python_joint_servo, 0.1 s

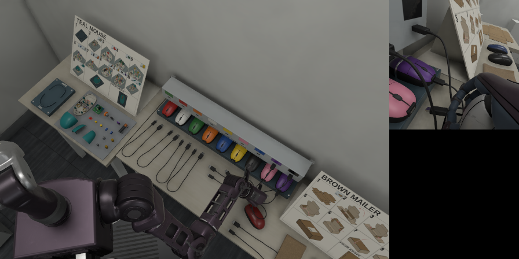R joints -26 19 48 91 -7 -69 112, 134 -597 61, 34 -28 -90, -74 -67 -7, 0, tips 15 31 90, 17 42 92, 6 37 55, -9 35 49, -18 34 45. Torso joints 798. Base. Camera -133 -266 1293, 43 -9 -90, -17 -99 2
arm.servo_j([-0.447, 0.330, 0.832, 1.588, -0.117, -1.209, 1.948])
arm.gripper.move(0.000)
arm.move_thumb(0.015, 0.031, 0.090)
arm.move_index(0.017, 0.042, 0.092)
arm.move_middle(0.006, 0.037, 0.055)
arm.move_ring(-0.009, 0.035, 0.049)
arm.move_little(-0.018, 0.034, 0.045)
torso.move(0.798)
base.move(0.000, 0.000, 0.000)

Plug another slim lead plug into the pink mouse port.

arm.servo_j([-0.398, 0.341, 0.809, 1.501, -0.147, -1.163, 1.964])
arm.move_thumb(0.015, 0.034, 0.089)
arm.move_index(0.017, 0.039, 0.090)
arm.move_middle(0.006, 0.038, 0.055)
arm.move_ring(-0.009, 0.035, 0.051)
